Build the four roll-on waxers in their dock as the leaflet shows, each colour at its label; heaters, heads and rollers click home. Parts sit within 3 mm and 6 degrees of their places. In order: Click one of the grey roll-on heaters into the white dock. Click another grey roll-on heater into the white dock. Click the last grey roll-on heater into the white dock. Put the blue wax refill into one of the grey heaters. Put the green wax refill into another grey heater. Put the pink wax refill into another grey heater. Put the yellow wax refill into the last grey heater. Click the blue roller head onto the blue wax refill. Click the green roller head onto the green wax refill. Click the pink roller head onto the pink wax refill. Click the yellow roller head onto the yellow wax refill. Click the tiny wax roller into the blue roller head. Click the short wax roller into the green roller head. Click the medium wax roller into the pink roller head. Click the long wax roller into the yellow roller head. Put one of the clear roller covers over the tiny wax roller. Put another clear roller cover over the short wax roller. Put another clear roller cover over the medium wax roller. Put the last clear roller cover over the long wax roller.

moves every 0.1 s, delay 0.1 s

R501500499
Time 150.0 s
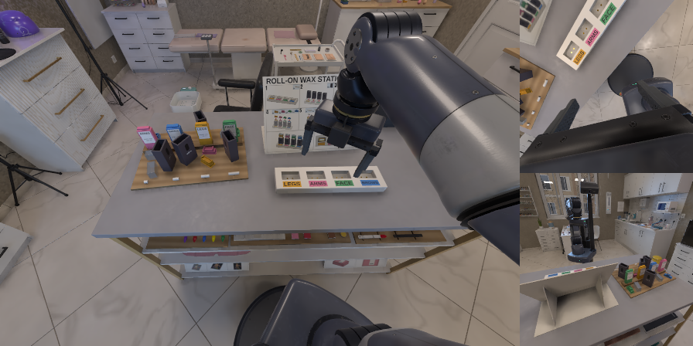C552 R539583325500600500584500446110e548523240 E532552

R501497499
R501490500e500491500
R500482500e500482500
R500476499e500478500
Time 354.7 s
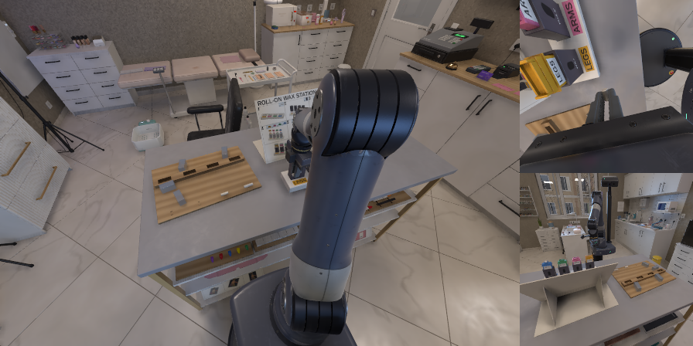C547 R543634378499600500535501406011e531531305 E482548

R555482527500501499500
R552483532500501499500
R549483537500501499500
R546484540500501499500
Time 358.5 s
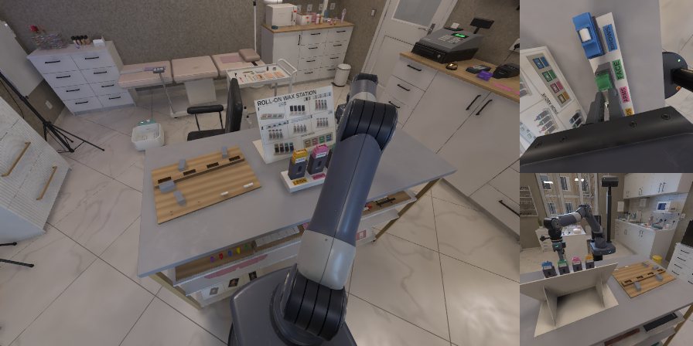C547 R586629414500600501532501405010e553557336 E482548

R500512499
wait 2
R500510499
R500507499
R500505499
R500502499
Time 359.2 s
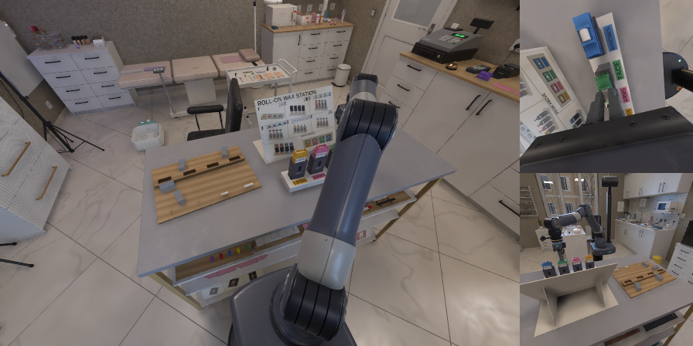C547 R586629414500600501532501405010e553557336 E482548

R500500499
hold
hold
R500500499500500500514
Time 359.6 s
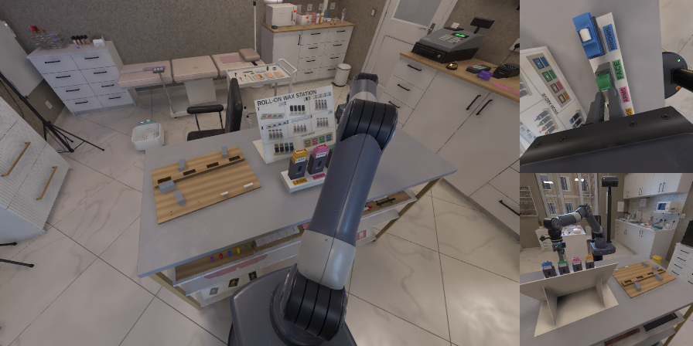C547 R586629413500600500532500405011e553557336 E482548

hold
hold
hold
hold
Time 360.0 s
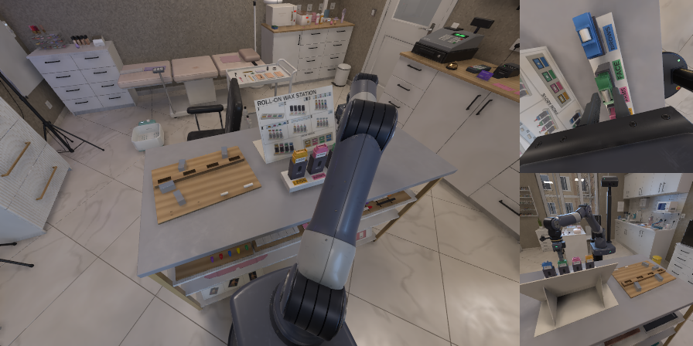C547 R586630413500600500532500405025e553557336 E482548

hold
R496489495
R491480489
R481480477500499500500
R471488466
R463497458500499500500
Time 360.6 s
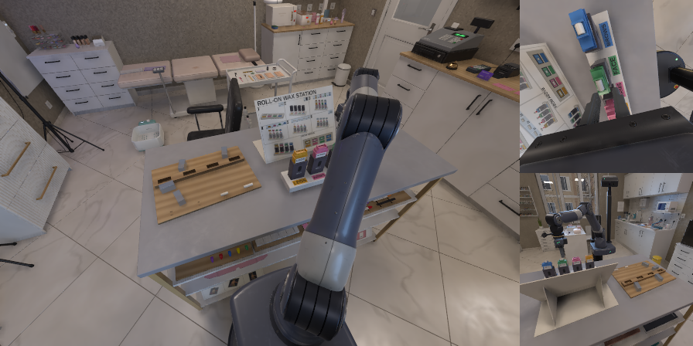C547 R580623407500600500532500405025e548546327 E482548

R458505454500499500500
R455511455500499500500
R452514460499498500500
R447515466
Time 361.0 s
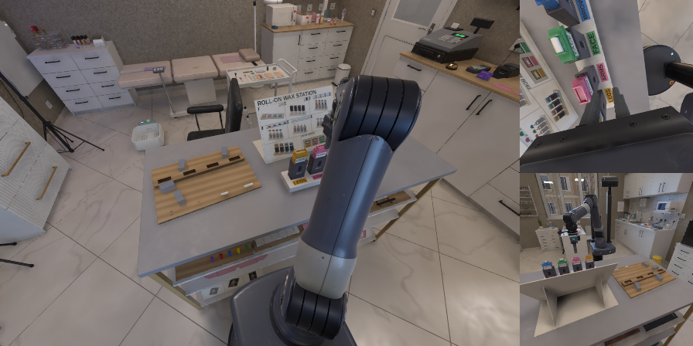C547 R562626388500600501534501406025e537534311 E482548

R444516473500499501500
R442516479500498501500
R440516484
R438516489
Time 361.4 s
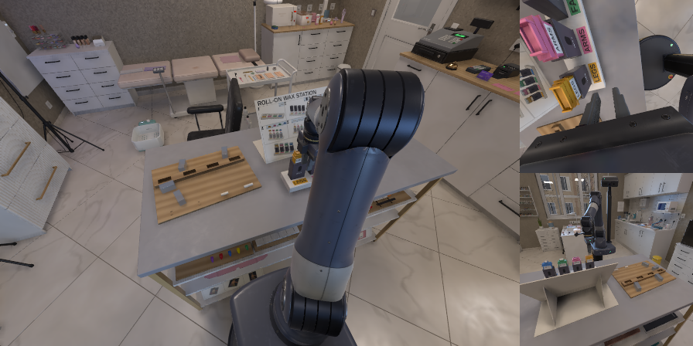C547 R537633378500600501537500407025e529531304 E482548

R439515493500499501500
R438515497500498501500
R438515499
R436515501500498501500
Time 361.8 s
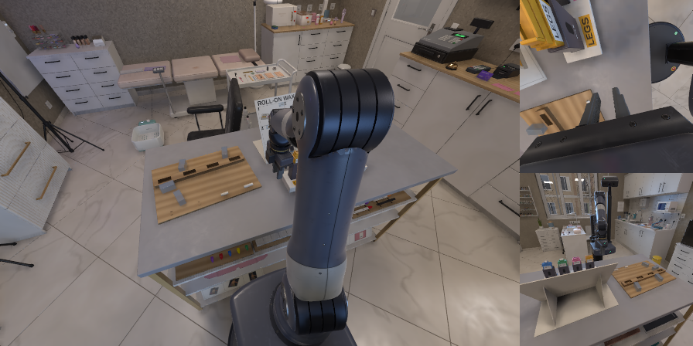C547 R510640375500600500538500408025e520532307 E482548

R438515501
R438517501500499501500
R440518502500499501500
R446519502500499501500
